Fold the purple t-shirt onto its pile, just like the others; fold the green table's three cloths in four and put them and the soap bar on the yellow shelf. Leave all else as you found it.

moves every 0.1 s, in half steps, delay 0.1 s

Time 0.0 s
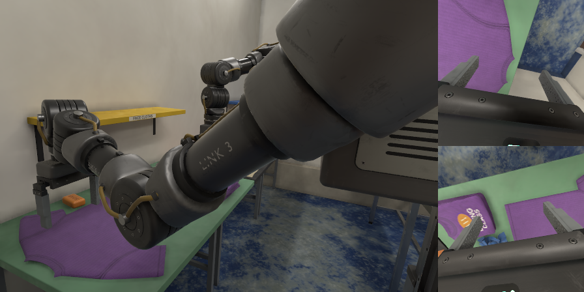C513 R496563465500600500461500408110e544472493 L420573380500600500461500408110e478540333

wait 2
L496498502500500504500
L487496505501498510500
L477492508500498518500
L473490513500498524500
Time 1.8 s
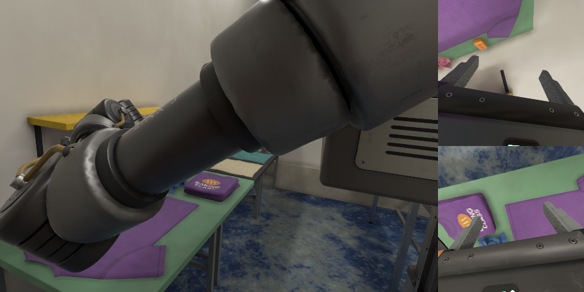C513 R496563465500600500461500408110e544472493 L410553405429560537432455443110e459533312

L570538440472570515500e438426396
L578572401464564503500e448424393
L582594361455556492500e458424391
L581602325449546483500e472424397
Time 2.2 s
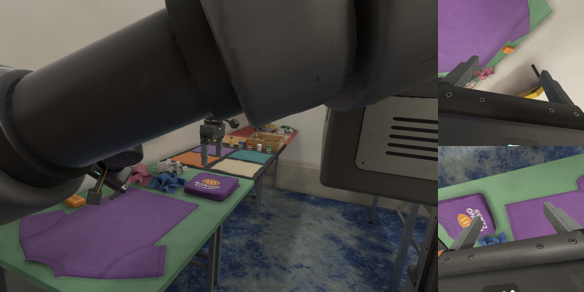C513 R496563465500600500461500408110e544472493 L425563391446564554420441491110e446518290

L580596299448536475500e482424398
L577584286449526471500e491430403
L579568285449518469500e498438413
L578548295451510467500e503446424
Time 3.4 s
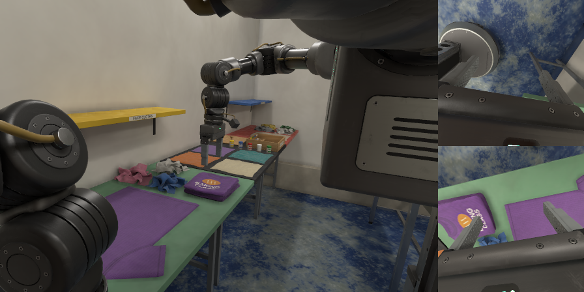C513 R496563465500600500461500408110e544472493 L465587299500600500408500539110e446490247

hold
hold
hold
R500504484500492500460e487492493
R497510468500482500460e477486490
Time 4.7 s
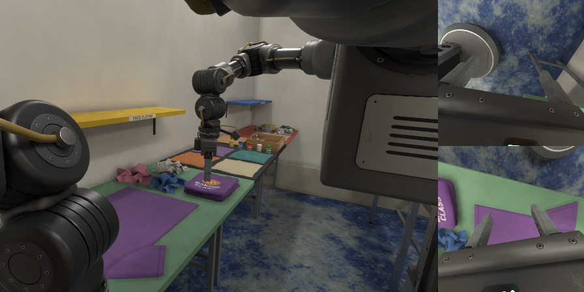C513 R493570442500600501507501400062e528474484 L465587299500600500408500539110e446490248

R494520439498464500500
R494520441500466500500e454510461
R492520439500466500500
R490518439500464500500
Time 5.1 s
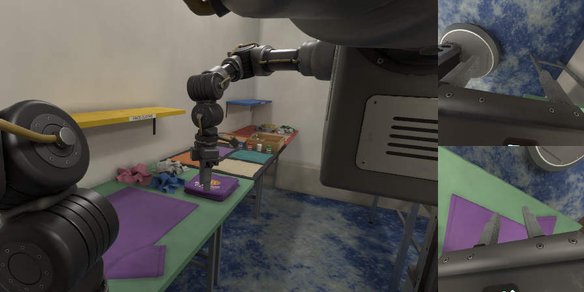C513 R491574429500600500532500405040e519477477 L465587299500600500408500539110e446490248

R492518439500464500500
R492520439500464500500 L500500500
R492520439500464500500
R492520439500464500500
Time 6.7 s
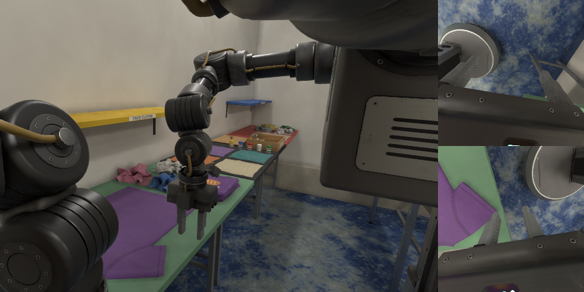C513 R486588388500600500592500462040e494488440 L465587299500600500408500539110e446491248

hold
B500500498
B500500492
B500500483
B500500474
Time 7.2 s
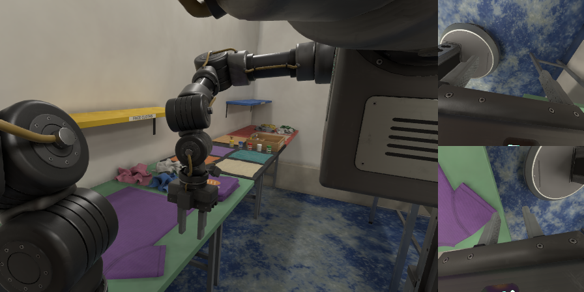C513 R486587388500600500592500461040e495488440 L464587299500600500408500539110e445491249

L500500504 B500500465
B500500457
B500500449
B500500443
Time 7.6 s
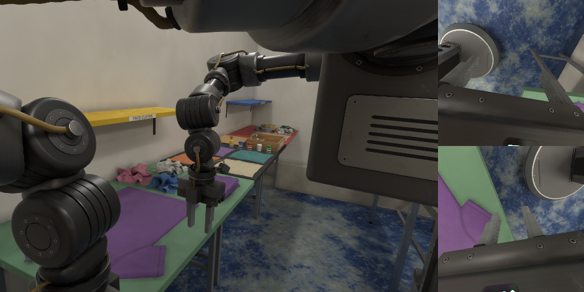C513 R492587397500600500588500452040e505488448 L461588311500600500413500548110e437491262

R502500502 L502498502 B500500438
R502500502500502500500 B500500432
B500500427
B500500423
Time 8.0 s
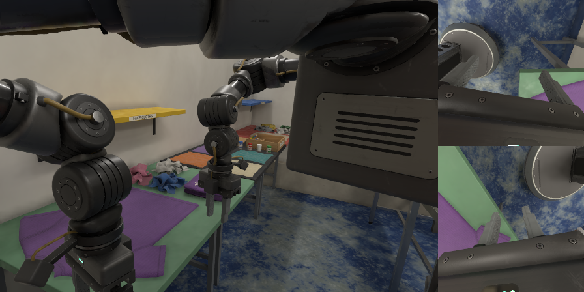C513 R504588411500600500577500436040e527488459 L457587332500600500423500564110e425491289

B500500422
L500500500500502500500 B500500418
B500500417
R502498500 B500500419
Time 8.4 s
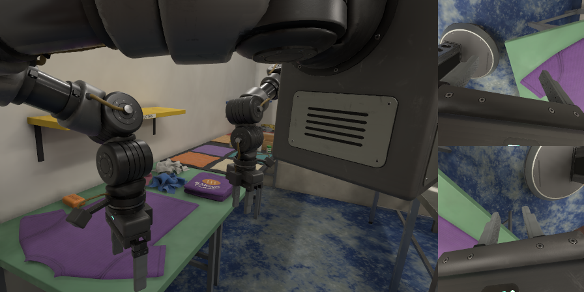C513 R523588426500600500559500419040e556488466 L459587360500600500441500581110e417491326

B500500419
B500500422
B500500425
B500500430
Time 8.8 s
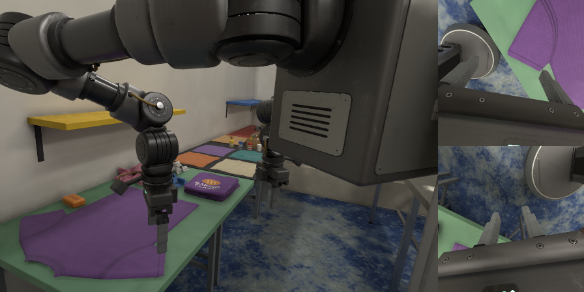C513 R545587435500600500537500407040e588488467 L467587387500600500463500593110e418491364

B500500434
B500500439
B500500447
B500500455
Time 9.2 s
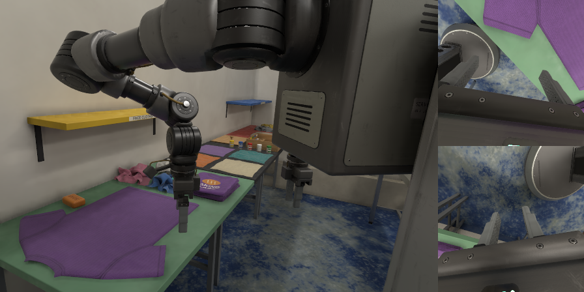C513 R565587439500600500518500402040e613488461 L479587408500600500482500598110e426491395

R498500498 L498500498 B500500462
B500500470
R498500500 B500500478
L498500498500498500500 B500500487
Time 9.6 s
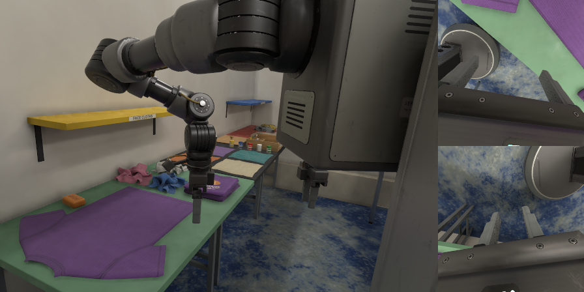C513 R577587439500600500506500400040e627488456 L488587418500600500494500600110e434491412

R498500500500498500500 B501500495
B507500500
B516500501
B527500501
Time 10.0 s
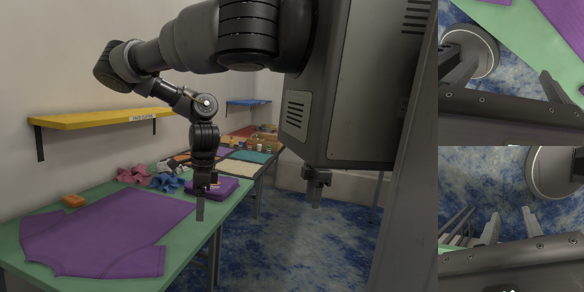C513 R579587440500600501505501400040e630488455 L489587421500600500495500600110e435491416

B536500500
B545500500
B552500500
B558500500
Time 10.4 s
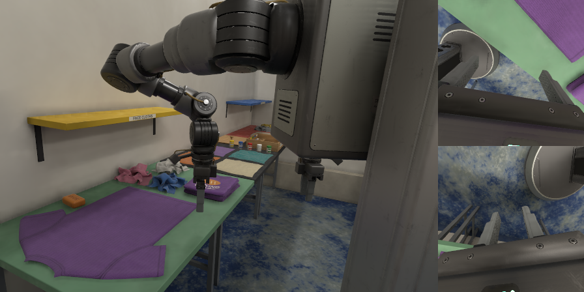C513 R578587455500600500505500400040e629488470 L489587436500600500495500600110e435491431

B564500500
B566500500
B568500500
B567500500
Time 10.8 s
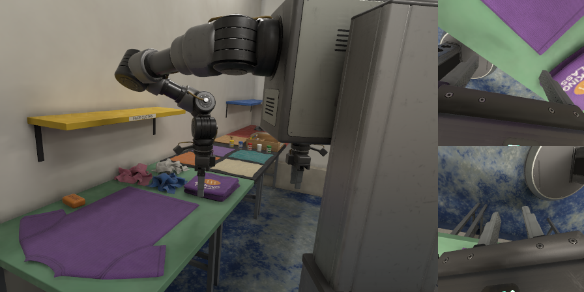C513 R577587482500600500505500400040e627488497 L487587463500600500495500600110e434491458

B567500500
B562500500
B558500500
B552500500
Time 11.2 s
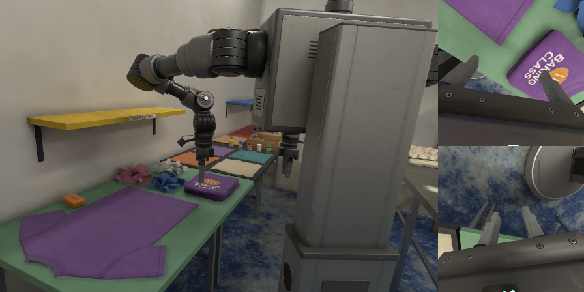C513 R576588511500600500505500400040e626488526 L486588492500600500495500600110e432491487

B544500500
B535500501
B526500501
B516500500
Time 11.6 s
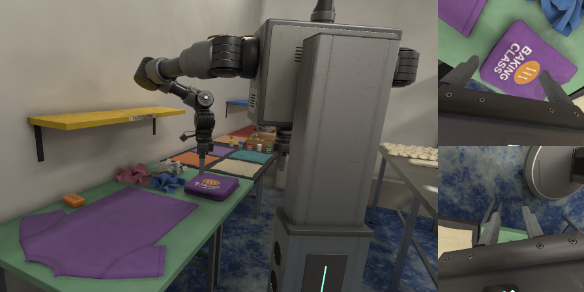C513 R575588531500600500505500400040e625488545 L485588512500600500495500600110e431491506

B506500500
B501500505
B499500513
B499500523
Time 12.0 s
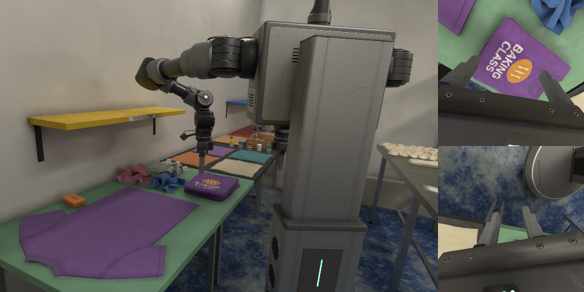C513 R574588535500600500505500400040e625488550 L485588515500600500495500600110e431491510

R496500500 L498500500 B500500532
B501500541
L498500500 B500500548
L498500498 B500500555
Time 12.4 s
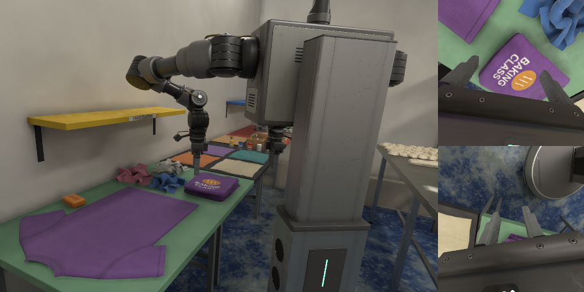C513 R565588535500600500514500401040e614488555 L478587507500600500486500599110e425491497

R500498498 B500500561
B500500567
B500500571
R498500500 B500500575
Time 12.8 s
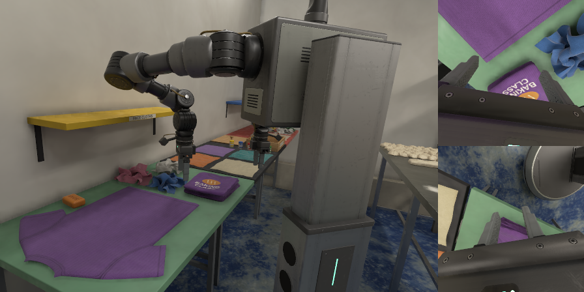C513 R547587532500600500532500405040e591488561 L466587489500600500468500595110e416491469

L500500498 B500500578
B500500581
B500500581
B500500581
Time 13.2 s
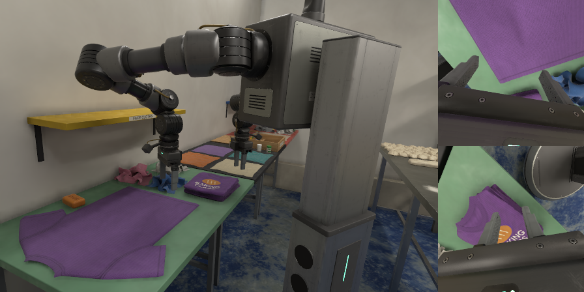C513 R525587524500600500553500415040e561488562 L456587463500600500447500585110e412491432

B500500581
B500500578
B500500575
B500500571
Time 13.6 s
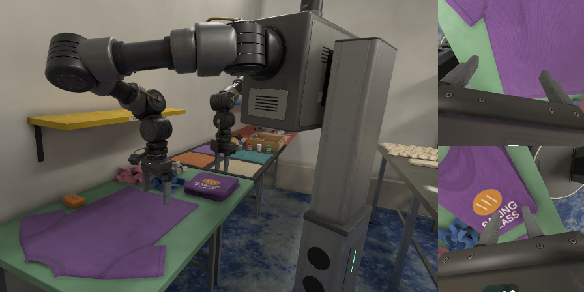C513 R504587511500600500572500431040e530488557 L453588435500600500428500569110e417491394

B500500566
B500500561
B500500553
R502500502 L500498502 B500500547
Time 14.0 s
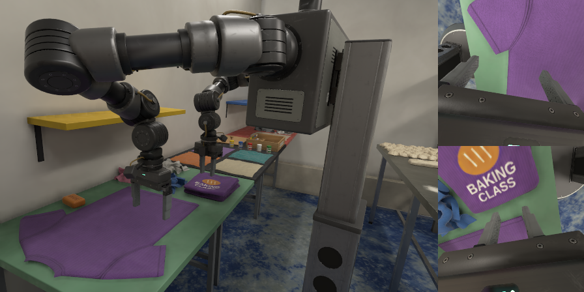C513 R490587496500600500585500447040e507488546 L455588412500600500415500553110e429491365

B500500539
B500500530
L502500502 B500500521
B500500513
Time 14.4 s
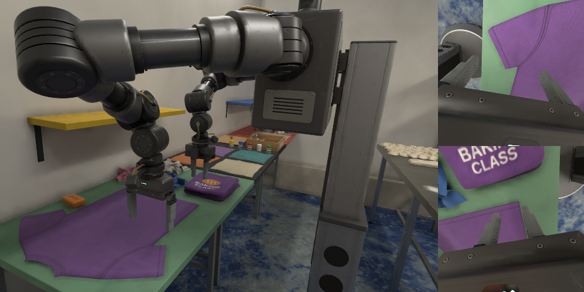C513 R484587486500600500591500458040e494488538 L459587398500600500409500542110e438490348

R502500504 L500500504
hold
hold
hold
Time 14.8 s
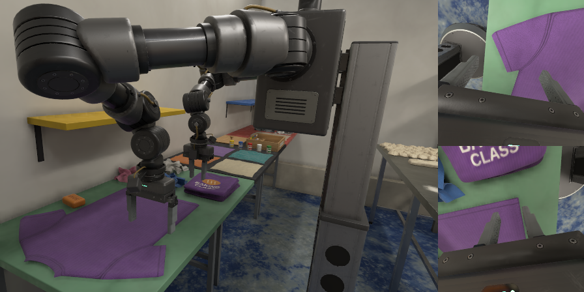C513 R483587485500600500592500460040e491488537 L460587396500600500408500540110e440491345

hold
R497512494500500500492 L505512490500500500460
R493528489 L510528483500500500460
R490542483 L513542473500500500460
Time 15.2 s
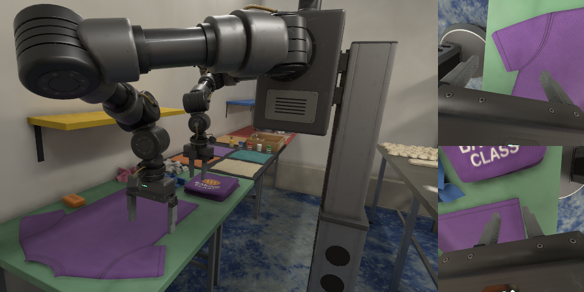C513 R482588485500600500592500460040e491489536 L460588396500600500409500540110e441491345

R488548481 L515550469500500500460
R488554481 L515554469500500500460
R489558485 L514558475500500500468
R495562491 L510562485
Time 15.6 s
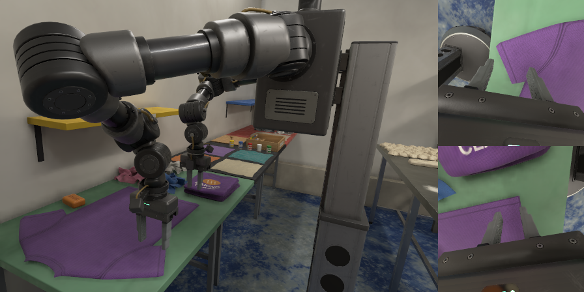C513 R480598481500600500592500460032e491497531 L463598390500600500409500540053e444498340

R498562496 L505560494
R500552500e507534489 L500550500
R500538500e505520492 L500538502502500500500
R500524500 L500524500
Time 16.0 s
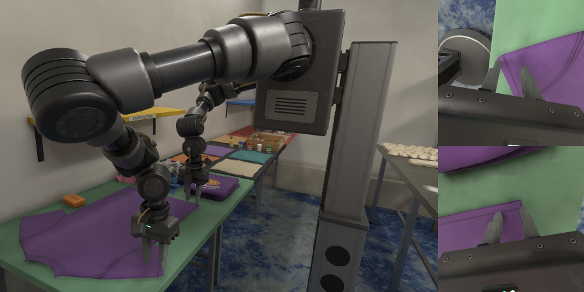C513 R479610480500600500592500460032e492506528 L464610388500600499409500540036e447505339

R502516500 L502514498
R500508500 L500508500
R500506500 L500508502
hold
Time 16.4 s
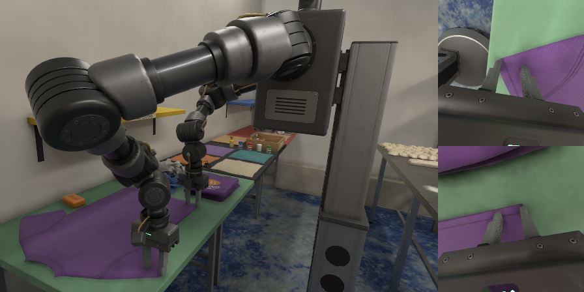C513 R479614480500600500592500460032e493508527 L464614388500600500409500540036e448508339

R500504500
hold
hold
R500504500498500500497 L500506500500500500497
hold
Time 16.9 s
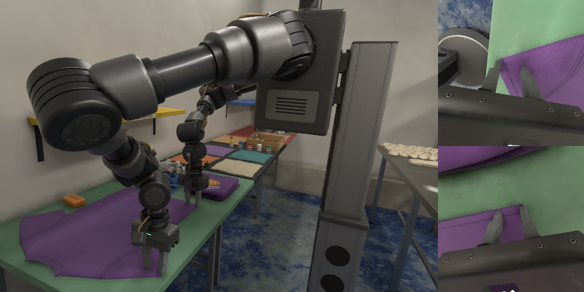C513 R479614480499600500592501460032e493508527 L464614388500600500409500540036e448508339

hold
R500504500500500498497 L500504498500500500497
hold
R502504500500500498497 L500506498500500500497
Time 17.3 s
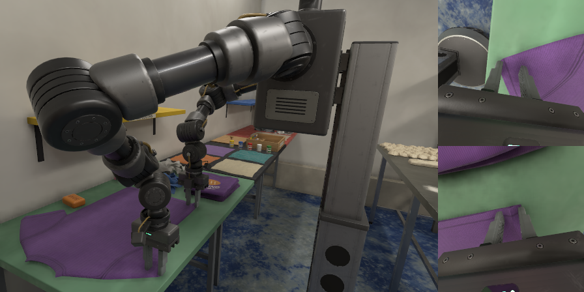C513 R479614480500600500592500460026e493508527 L464614388500600501409499541030e448508339

hold
R502504500500500500497 L500504500498500500497
hold
R500504500500500500497 L500506500500500500497
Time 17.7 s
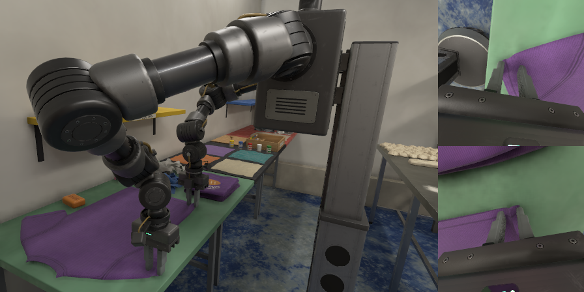C513 R479614480499600500591501460021e493508527 L464614388500600500409500541025e448508339

hold
R500504500500500498497 L500504498500500500497
Le496496504
R500504500498500500497 L500506498498500498497
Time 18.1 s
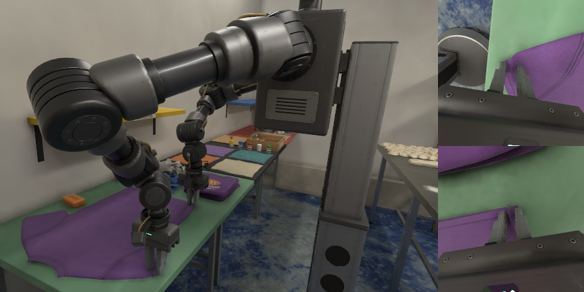C513 R479614480500600501591500460016e493508527 L464614388500600501409499541020e448508339

hold
R502504500500500500497 L500506500500500500497
hold
R502504500500500498497 L500506498500500500497
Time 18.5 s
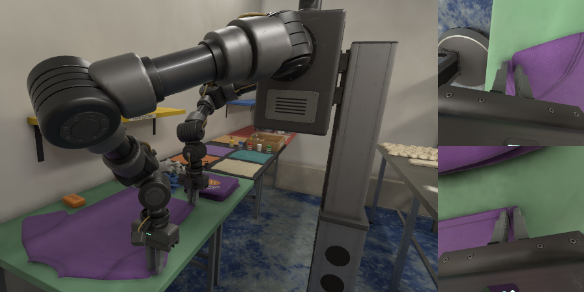C513 R479614480499600500591501460011e493508527 L464614388500600500409500541015e447507340

hold
R500504500500500500497 L500506500500500500497
R500504500500500500500
L500506498500500500497
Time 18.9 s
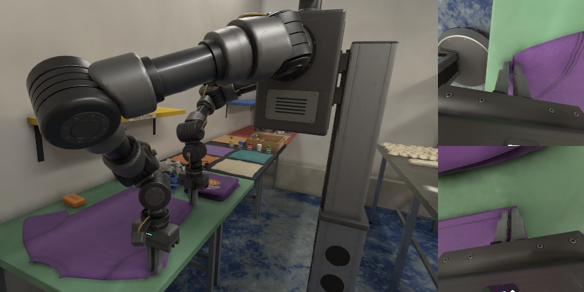C513 R479614480499600500591501460004e493508527 L464614388500600500409500541009e447507340

hold
hold
R500504500500500498507
hold
hold
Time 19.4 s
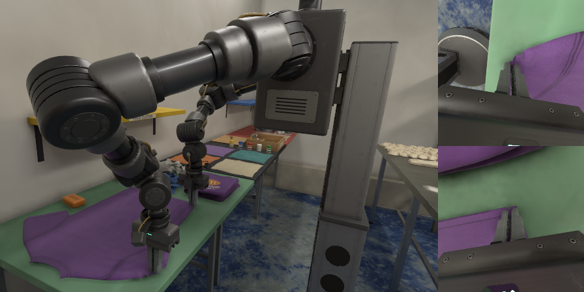C513 R479614480500600500591500460005e493508527 L464614388500600501409499541005e448507340

hold
hold
R506498499500500500490 L507496495498500500490
R515490495 L513486491
R525488488 L523480488
